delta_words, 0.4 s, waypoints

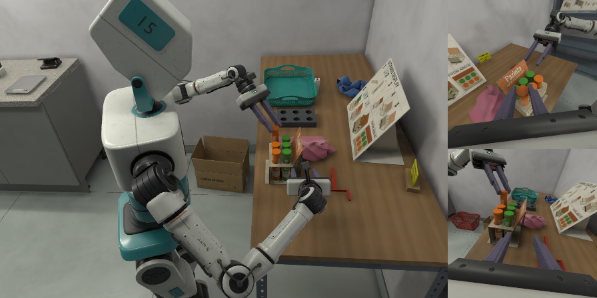R 214 843 892, 9 42 90, 100 -2 -9, 60. L 133 777 1083, 51 60 -61, -77 1 -64, 32. Base. Camera 966, -5 63 78, 100 8 0

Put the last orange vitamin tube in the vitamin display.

R right 0 L right 5 down 42 near 5 tipaway 2 tipleft 2 close 32 B500500500
